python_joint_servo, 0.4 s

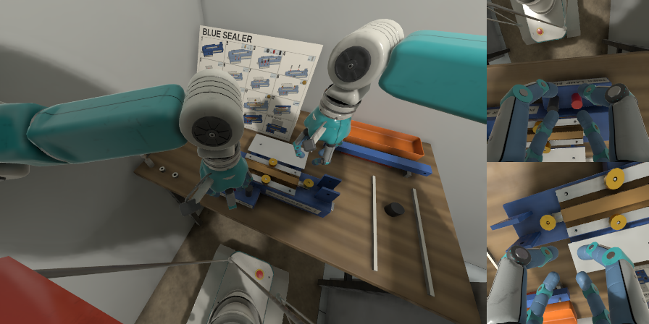R joints 51 13 -65 73 50 -85 39, 431 -50 144, 1 -2 -100, 90 43 0, 34, tips 0 -24 123, 24 0 123, 0 23 123, -23 0 123. L joints 20 22 -58 109 29 -99 13, 278 111 122, 0 1 -100, -59 81 0, 36, tips 0 25 123, 25 0 123, 0 -25 123, -25 0 123. Torso joints 652. Base. Head 20 55. Camera 143 24 455, 54 20 -82, 34 -94 0
right.servo_j([0.882, 0.233, -1.129, 1.281, 0.870, -1.486, 0.679])
right.gripper.move(0.034)
right.move_thumb(0.000, -0.024, 0.123)
right.move_index(0.024, 0.000, 0.123)
right.move_middle(0.000, 0.023, 0.123)
right.move_ring(-0.023, 0.000, 0.123)
left.servo_j([0.358, 0.387, -1.005, 1.900, 0.503, -1.728, 0.222])
left.gripper.move(0.036)
left.move_thumb(0.000, 0.025, 0.123)
left.move_index(0.025, 0.000, 0.123)
left.move_middle(0.000, -0.025, 0.123)
left.move_ring(-0.025, 0.000, 0.123)
torso.move(0.652)
base.move(0.000, 0.000, 0.000)
head.move(0.349, 0.960)

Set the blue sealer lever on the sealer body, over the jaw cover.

right.servo_j([0.883, 0.230, -1.129, 1.275, 0.870, -1.485, 0.678])
right.move_thumb(0.000, -0.023, 0.123)
right.move_index(0.023, 0.000, 0.123)
right.move_ring(-0.024, 0.000, 0.123)
left.gripper.move(0.037)
left.move_thumb(0.000, 0.025, 0.122)
left.move_index(0.026, 0.000, 0.123)
base.move(0.003, -0.009, 0.227)
